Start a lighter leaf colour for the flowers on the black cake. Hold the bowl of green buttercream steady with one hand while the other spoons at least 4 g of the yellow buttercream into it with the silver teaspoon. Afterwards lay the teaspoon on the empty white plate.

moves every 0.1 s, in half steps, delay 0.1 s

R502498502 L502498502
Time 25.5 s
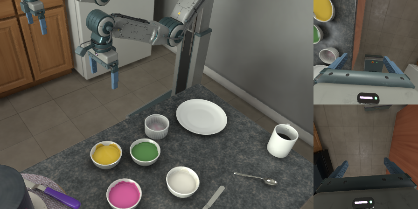C542 R380665550500600500570500428110e440644608 L463665463500600500430500572110e524644522

R502502502 L502502502
R502514502e498514498 L502516502e498514498
R502528502e498528496 L502530502e498528498
R502536502e496536496 L502536502e496536496
R500528500e496528496 L500528502e496528496
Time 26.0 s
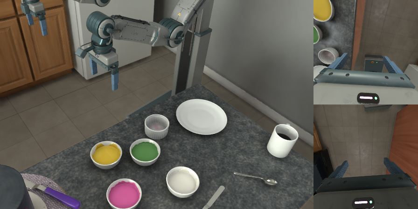C542 R380667550500600500570500428110e440646608 L463667463500600500430500572110e524646522

hold
L502502502
hold
hold
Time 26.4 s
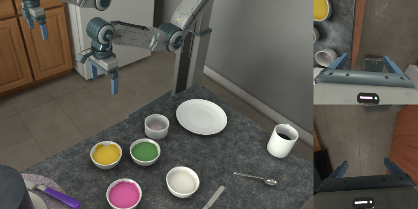C542 R380671549500600500570500428110e440650608 L463671463500600500430500572110e524650522

hold
hold
R506502496500502498500 L508500492
R513504487498506494500 L517502481498500502500
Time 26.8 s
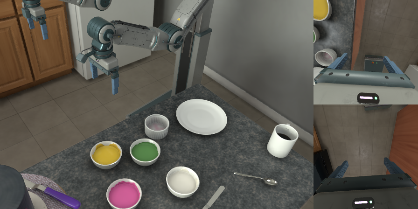C542 R380671550500600500570500428110e440650608 L463671463500600500430500572110e524650522

R527508473497512486500 L536508458496502502500
R540512460495518478500 L553512435496502502500
R553514447496522470500 L569518412494502502500
R563518441496526464500 L579520398494502504500
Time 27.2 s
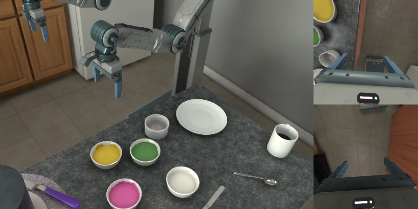C542 R383672546507600499565495425110e440648606 L468672458499600499431501572110e528650519

R569518436496528460500 L582522387494502506500
R571516434494530460500 L582522383494502506500
R573514434494530460500 L582522381492502506500
R571512436494530460500 L580520382492500508500
